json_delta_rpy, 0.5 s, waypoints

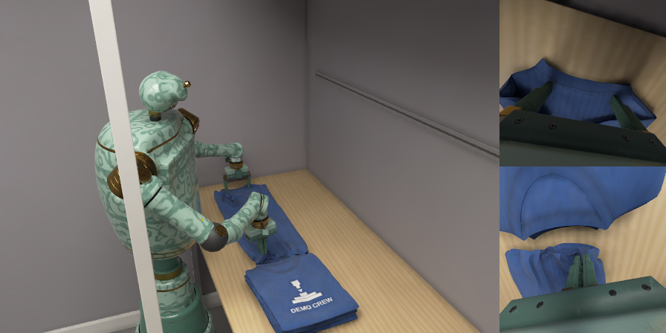R 367 87 59, 7 3 -100, -79 -61 -7, 4. L 129 680 15, 0 0 -100, 87 50 0, 107. Base. Camera 653 -1358 1072, -20 89 -41, 98 20 -4

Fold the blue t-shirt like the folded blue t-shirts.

{"right": {"position": {"x": -0.9, "y": -0.7, "z": -7.6}, "rotation": {"roll": -0.1, "pitch": 0.1, "yaw": 0.0}, "grip": 0.00}, "left": {"position": {"x": -1.1, "y": 0.2, "z": -2.5}, "rotation": {"roll": 0.0, "pitch": 0.1, "yaw": 0.0}}, "base": {"forward": 0.0, "left": -0.1, "turn_left": 0.0}}
